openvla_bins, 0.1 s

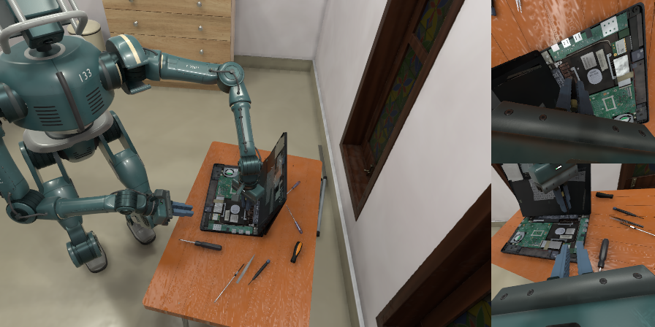R -191 160 1143, 83 20 52, 25 71 -66, 14. L 3 152 1226, -4 70 71, -75 -50 44, 9. Base. Camera 1069, 5 -70 -71

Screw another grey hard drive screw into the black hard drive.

128 128 128 128 128 128 31 128 129 128 128 128 128 0 128 128 128
